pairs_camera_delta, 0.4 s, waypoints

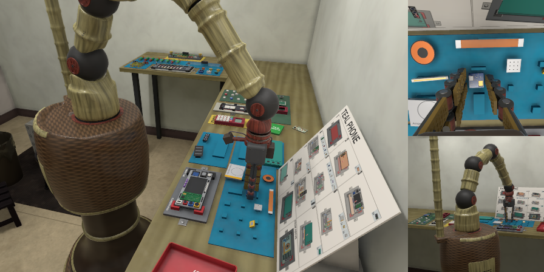R 142 159 827, -1 86 51, -22 49 -84, 32. Camera 577, 2 -86 -51

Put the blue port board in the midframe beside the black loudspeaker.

position x=+0 y=+0 z=-1 grip=-10
